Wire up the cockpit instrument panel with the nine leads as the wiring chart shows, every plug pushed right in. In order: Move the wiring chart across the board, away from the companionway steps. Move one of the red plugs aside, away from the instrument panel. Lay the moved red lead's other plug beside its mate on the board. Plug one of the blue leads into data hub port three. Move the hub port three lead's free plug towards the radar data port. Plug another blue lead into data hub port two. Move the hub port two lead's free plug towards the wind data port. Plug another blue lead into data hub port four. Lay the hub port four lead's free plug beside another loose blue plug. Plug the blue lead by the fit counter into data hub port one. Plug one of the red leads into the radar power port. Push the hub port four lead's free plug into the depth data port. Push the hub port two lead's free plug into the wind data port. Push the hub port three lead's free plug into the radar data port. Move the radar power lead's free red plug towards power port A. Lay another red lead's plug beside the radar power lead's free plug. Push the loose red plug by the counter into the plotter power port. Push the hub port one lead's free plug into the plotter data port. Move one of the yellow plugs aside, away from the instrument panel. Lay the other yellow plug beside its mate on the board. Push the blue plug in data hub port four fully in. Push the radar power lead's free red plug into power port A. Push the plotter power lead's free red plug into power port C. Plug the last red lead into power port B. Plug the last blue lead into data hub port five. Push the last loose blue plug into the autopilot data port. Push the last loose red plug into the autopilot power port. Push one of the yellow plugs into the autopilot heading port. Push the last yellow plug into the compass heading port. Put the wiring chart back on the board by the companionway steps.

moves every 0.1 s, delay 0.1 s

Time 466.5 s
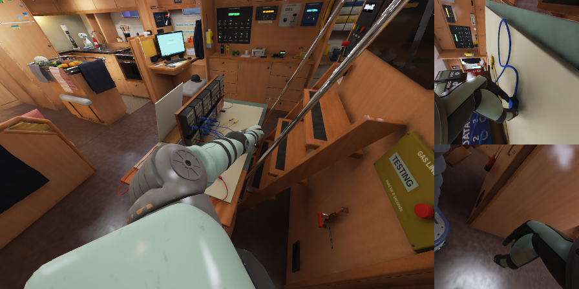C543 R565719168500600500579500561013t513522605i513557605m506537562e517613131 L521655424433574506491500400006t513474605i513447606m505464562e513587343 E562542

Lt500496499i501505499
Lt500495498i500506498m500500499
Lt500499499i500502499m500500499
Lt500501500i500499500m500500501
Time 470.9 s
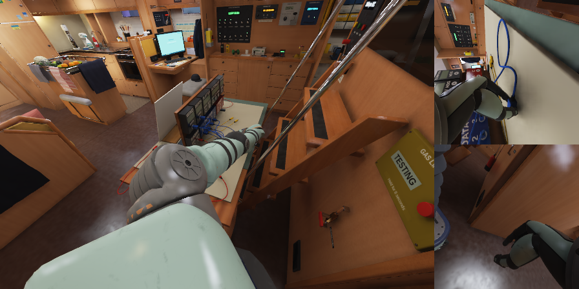C543 R565719168500600500579500561013t513522605i513557605m506537562e516613131 L521654424433574505492500400005t513473605i513447606m505464562e513587342 E562542

Lt501487495i502512495m500500497
Lt502482493i503516493
Lm500500497
Lt501482494i502516494m500500497
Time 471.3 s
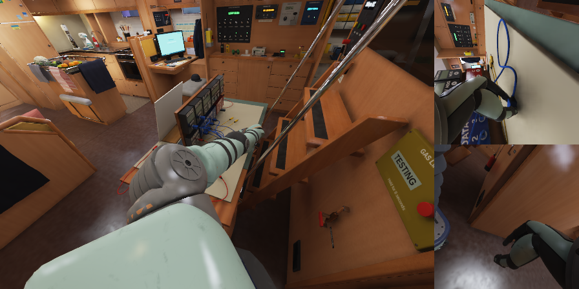C543 R565719168500600500579500561013t513522605i513557605m506537562e516613131 L521654424433574505492500400003t513471604i514448605m505463560e513587342 E562542

hold
Lt502483494m500500497
hold
L501495499e501511492
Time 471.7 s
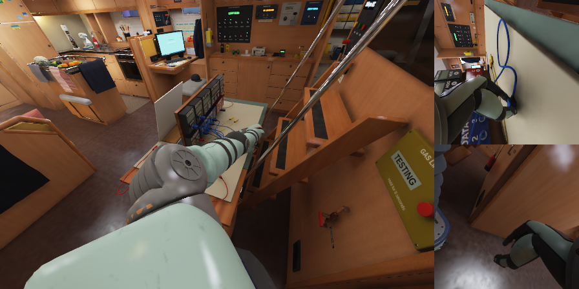C543 R565719168500600500579500561013t513522605i513557605m506537562e516613131 L521654424433574505492500400003t512471605i513448605m505463557e513587342 E562542

L500490498m500500498
L499482494
L500474491
L500466488m500499498
